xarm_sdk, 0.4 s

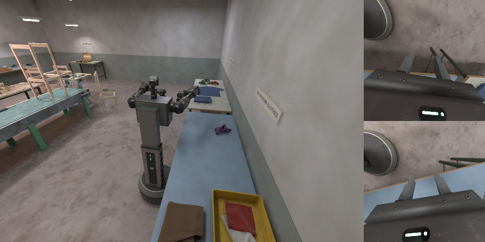R 537 -142 209, 16 15 -98, 98 8 17, 49. L 536 60 208, 17 1 -98, 98 8 17, 49. Base. Camera -1333 -585 1180, 85 17 -50, 21 -98 2
right.set_servo_cartesian([537.4, -141.6, 208.6, 170.1, -7.9, 95.9])
right.set_gripper_position(381)
left.set_servo_cartesian([536.4, 60.3, 207.6, 170.1, 0.0, 94.5])
left.set_gripper_position(379)
base.move(0.0, 0.0, 0.0)

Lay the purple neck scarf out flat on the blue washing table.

right.set_servo_cartesian([536.5, -143.1, 209.5, 170.0, -7.9, 95.4])
left.set_servo_cartesian([535.3, 58.8, 208.2, 170.0, 0.0, 94.5])
base.move(19.4, -1.3, -8.1)
